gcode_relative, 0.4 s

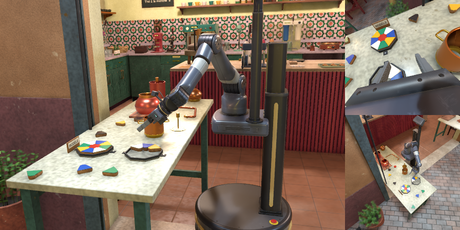R 423 517 898, 77 1 -64, 0 -100 -2, 70. Base. Camera -99 1847 1337, 27 -93 -26, -96 -27 -3

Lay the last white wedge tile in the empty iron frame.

G91 G1 X32.0 Y-74.9 Z51.0 A1.3 B-0.9 C3.0 S69.9
